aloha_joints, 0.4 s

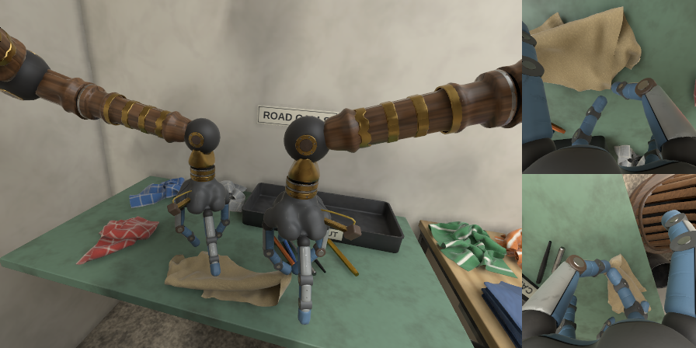R joints 49 78 -129 131 54 -71 -18, 411 -164 98, 0 0 -100, -35 94 0, 0, tips 0 -10 175, 115 0 177, 0 8 174, -116 0 177. L joints 41 65 -117 114 56 -78 30, 492 82 59, -1 1 -100, -60 80 1, 19, tips 0 20 179, 142 0 161, 0 -19 179, -144 0 159. Torso joints 478. Base. Camera -42 -196 485, 90 22 -36, 26 -96 6
[0.709, 1.143, -2.043, 1.991, 0.977, -1.368, 0.528, 0.10, 0.000, 0.020, 0.179, 0.142, 0.000, 0.161, 0.000, -0.019, 0.179, -0.144, 0.000, 0.159, 0.857, 1.369, -2.244, 2.292, 0.936, -1.238, -0.309, 0.00, 0.000, -0.010, 0.175, 0.115, 0.000, 0.177, 0.000, 0.008, 0.174, -0.116, 0.000, 0.177, 0.478, 0.000, 0.000, 0.000]

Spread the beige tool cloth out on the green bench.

[0.691, 1.125, -2.039, 1.969, 0.964, -1.363, 0.541, 0.10, 0.000, 0.020, 0.179, 0.146, 0.000, 0.157, 0.000, -0.019, 0.179, -0.147, 0.000, 0.157, 0.857, 1.369, -2.244, 2.292, 0.936, -1.237, -0.309, 0.00, 0.000, -0.006, 0.173, 0.115, 0.000, 0.177, 0.000, 0.003, 0.171, -0.116, 0.000, 0.177, 0.478, 0.000, 0.000, 0.000]
